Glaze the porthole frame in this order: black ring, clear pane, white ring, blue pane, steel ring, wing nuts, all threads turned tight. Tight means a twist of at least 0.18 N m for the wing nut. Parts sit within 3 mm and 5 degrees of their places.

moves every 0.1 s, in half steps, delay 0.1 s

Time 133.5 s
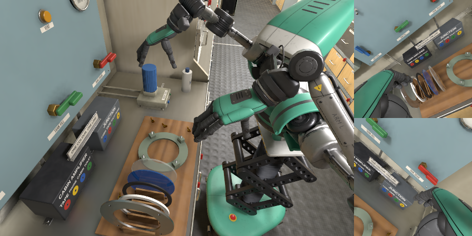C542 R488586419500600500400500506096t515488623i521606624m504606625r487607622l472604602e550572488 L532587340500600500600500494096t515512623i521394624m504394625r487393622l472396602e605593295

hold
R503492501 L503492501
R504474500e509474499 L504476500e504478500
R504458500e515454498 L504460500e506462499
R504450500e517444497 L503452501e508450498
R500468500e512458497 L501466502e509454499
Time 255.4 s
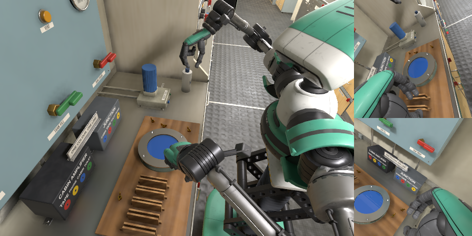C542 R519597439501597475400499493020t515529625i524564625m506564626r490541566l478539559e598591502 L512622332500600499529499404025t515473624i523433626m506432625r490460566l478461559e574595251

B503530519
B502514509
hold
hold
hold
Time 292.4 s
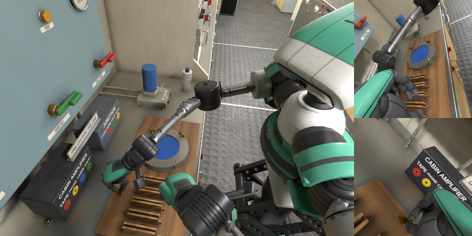C542 R459662343500600500401500487000t515538624i517551625m507544564r490541557l479541552e535614415 L511622312501600500535500406025t515473624i523433626m506432625r490460566l478461559e578595237

R580460559498488501500m500501499r500502499
R602488576497484502500
R611500580497482502500
R611500580498482501500e549512624
R611502580500482500500e557506617
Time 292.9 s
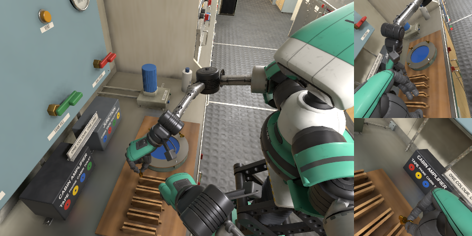C542 R478652357497600497403496477000t515538624i517551625m507545563r490543556l478542550e539614442 L511622312501600500535500406025t515473624i523433626m506432625r490460566l478461559e578595237

R607504576500484500500e565504608
R601510570498484501500e570504596
R577514554498488501500
R547532532499492498500
R520530514
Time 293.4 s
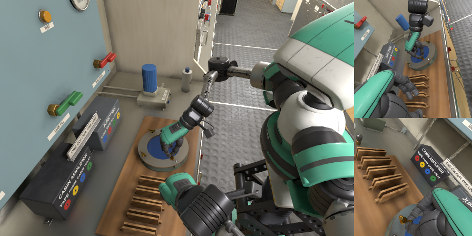C542 R503654375495600495407493465000t515538624i517551625m507545563r490543556l478542550e555615468 L511622312501600500535500406025t515473624i523433626m506432625r490460566l478461559e578595237

R507518503
hold
hold
hold
R499504503
R500508504
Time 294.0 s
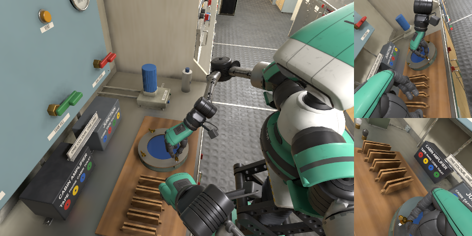C542 R506658376496600495407494463000t515538624i517551625m507545563r490543556l478542550e557617470 L511622312501600500535500406025t515473624i523433626m506432625r490460566l478461559e578595237

R500510504
R501508502
R500506500
R500506500
hold
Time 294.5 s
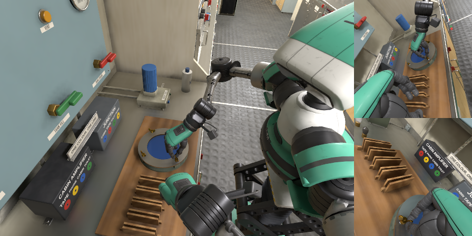C542 R506660377496600495407494463000t515538624i517551625m507545563r490543556l478542550e558618470 L511622312501600500535500406025t515473624i523433626m506432625r490460566l478461559e578595237

hold
hold
Rt501507498i501494498
Rt500502499i500498499
Rt500499500i500501500
Rt500499500i500501500
